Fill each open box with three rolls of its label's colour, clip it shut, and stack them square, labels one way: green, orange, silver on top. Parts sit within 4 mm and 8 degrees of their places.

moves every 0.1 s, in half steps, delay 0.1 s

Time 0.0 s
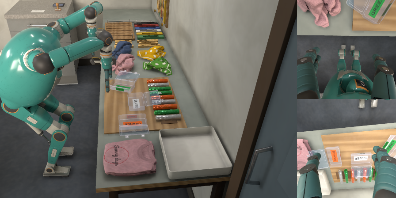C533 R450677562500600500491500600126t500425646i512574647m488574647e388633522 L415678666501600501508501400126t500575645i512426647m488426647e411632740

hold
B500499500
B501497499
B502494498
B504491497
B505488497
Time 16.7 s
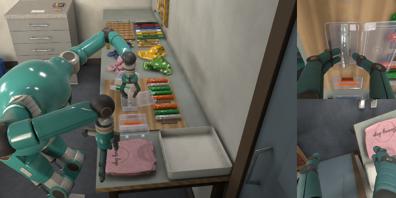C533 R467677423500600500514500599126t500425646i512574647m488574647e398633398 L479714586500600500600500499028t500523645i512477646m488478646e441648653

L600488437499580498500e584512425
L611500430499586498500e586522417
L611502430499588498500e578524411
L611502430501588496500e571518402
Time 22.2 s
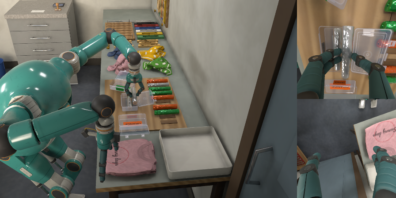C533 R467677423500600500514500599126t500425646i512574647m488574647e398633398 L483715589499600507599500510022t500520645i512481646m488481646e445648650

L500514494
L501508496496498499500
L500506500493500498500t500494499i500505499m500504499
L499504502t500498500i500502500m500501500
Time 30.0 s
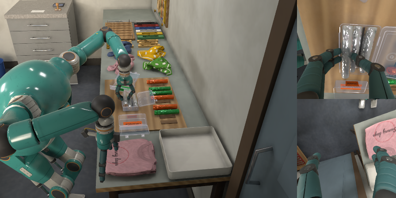C533 R467677423500600500514500599126t500425646i512574647m488574647e398633398 L470719587500600500599500510022t500520645i512480646m488481646e438648655

L499502498504500499500
L486500496508500500500t500495499i500505499m500505498
L484502496t500498500i500501500m500501500
Lt500500499i500499500m500498500
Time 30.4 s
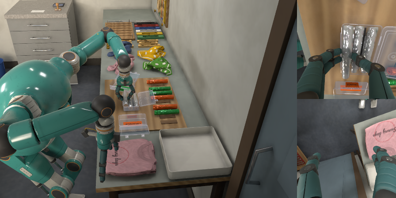C533 R467677423500600500514500599126t500425646i512574647m488574647e398633398 L470719587500600503599500510022t500521646i512481646m488482646e439648654

Lt500501499i500497500m500496501
Lt500502499i500495500m500495500
Lt500502500m500496500
Lt500502500m500497500
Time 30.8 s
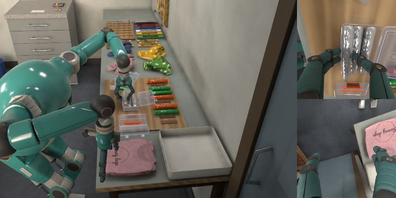C533 R467677423500600500514500599126t500425646i512574647m488574647e398633398 L469719587500600503599500510029t500523645i512478646m488478646e440648654

hold
hold
L502484501498500501500t500501500i500499500
L507464502496500501500m500499500
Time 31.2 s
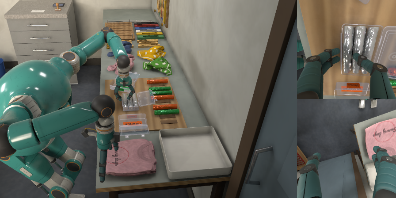C533 R467677423500600500514500599126t500425646i512574647m488574647e398633398 L469719587500600503599500510032t500525645i512476646m488476646e440648654

L539456505495500504500
L579462508495500510500e526496482
L609474510494500514500e547502468
L622486510496500516500
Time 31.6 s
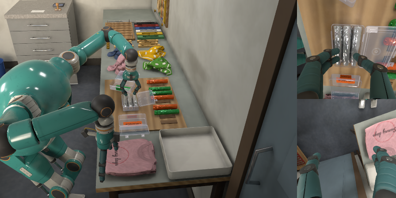C533 R467677423500600500514500599126t500425646i512574647m488574647e398633398 L480710588494600500599506510033t500525645i512475646m488475646e441647652

L620494513499502517500
L616494512498502515500
L590504509499500511500
L556514507
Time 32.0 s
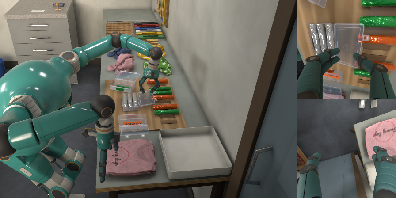C533 R467677423500600500514500599126t500425646i512574647m488574647e398633398 L505709590481598497598519509033t500525645i512475646m488475646e455651641

L526514505502500501500
hold
hold
L500500500
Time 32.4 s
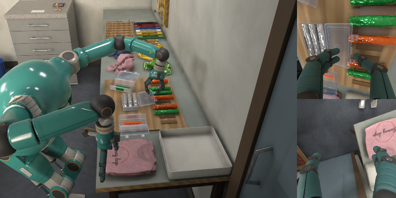C533 R467677423500600500514500599126t500425646i512574647m488574647e398633398 L510711591479598498597521510033t500525645i512475646m488475646e460653635

hold
hold
L501520504500498500500
L502538508500496500500
L502540506
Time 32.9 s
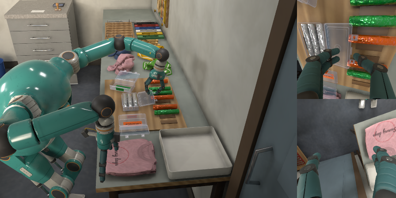C533 R467677423500600500514500599126t500425646i512574647m488574647e398633398 L510713591479598498597521510033t500525645i512475646m488475646e460654636

L499528502
L493516498
L487506498
L485498498
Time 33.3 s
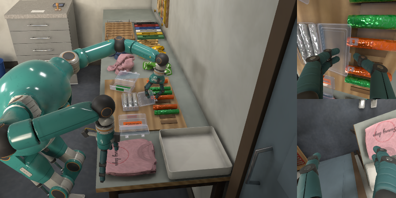C533 R467677423500600500514500599126t500425646i512574647m488574647e398633398 L509719592479598498597521511033t500525645i512475646m488475646e460656636

L485494498
L485484498
L485470498
L479458498
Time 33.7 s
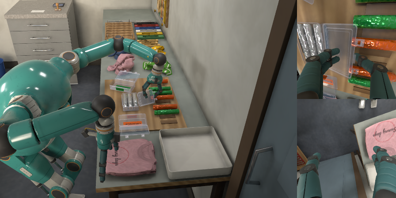C533 R467677423500600500514500599126t500425646i512574647m488574647e398633398 L506718591480598498597520511034t500526645i512476646m488475646e458655638

L468452497499500498500
L457448496501500496500
L446450495500500494500
L433460492500500492500e458470533
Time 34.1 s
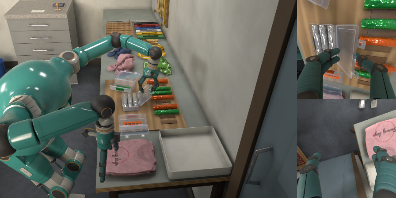C533 R467677423500600500514500599126t500425646i512574647m488574647e398633398 L500708591482598498598518511034t500526645i512476646m488475646e454651642

L426470490501500489500
L422488489501500489500
L422504489501500489500
L427520492502500491500
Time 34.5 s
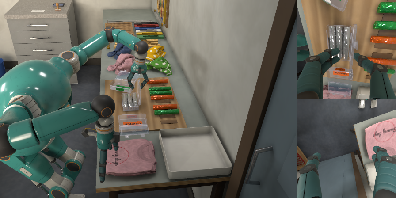C533 R467677423500600500514500599126t500425646i512574647m488574647e398633398 L485701589490600499599510511034t500526645i512476646m488475646e444645650

L436530494502500491500
L446538493502500491500
L455540494502500493500t500505500i500495500m500495500
L468532497t500513500i500487500m500487500
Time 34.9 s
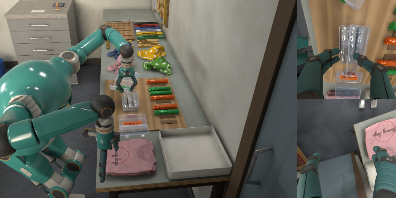C533 R467677423500600500514500599126t500425646i512574647m488574647e398633398 L471707588498600500599502511034t500526645i512476646m488475646e437645655

L484524496t500521500i500479500m500479500
L506514492t500526500i500474500m500474500
L523508485t500525500i500475500m500475500
L534506480500502500500
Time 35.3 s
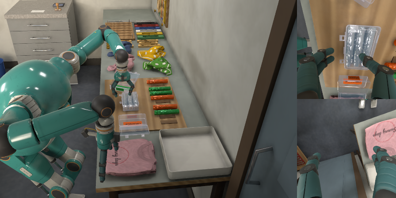C533 R467677423500600500514500599126t500425646i512574647m488574647e398633398 L468712586500600500599500511071t500545646i512457647m488457647e437646655

L539506478
L536506481e530506481
L527504484e521498486
L514500492e510500493
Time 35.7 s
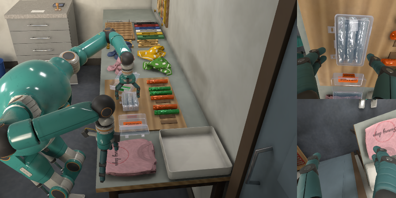C533 R467677423500600500514500599126t500425646i512574647m488574647e398633398 L475714582500600500599500510103t500561646i512441647m488441647e444648651

L503500497499502498500e503502497
L500500500
hold
hold
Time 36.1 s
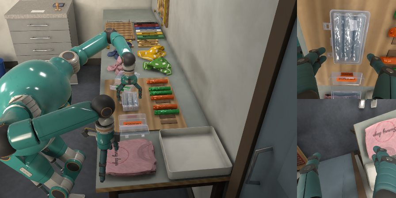C533 R467677423500600500514500599126t500425646i512574647m488574647e398633398 L477714581500600500600500509104t500561646i512441647m488440647e445648649

hold
L502512501
L504524501500498500500
L504530501
L502530501
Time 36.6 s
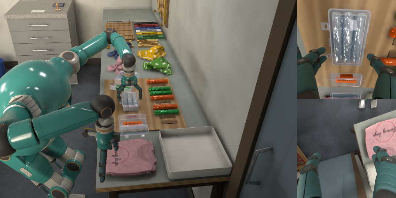C533 R467677423500600500514500599126t500425646i512574647m488574647e398633398 L477716581500600500600500510104t500561646i512441647m488440647e446649649

L501528502
L500524500t500493500i500504500
L500516500i500505500
Li500505500
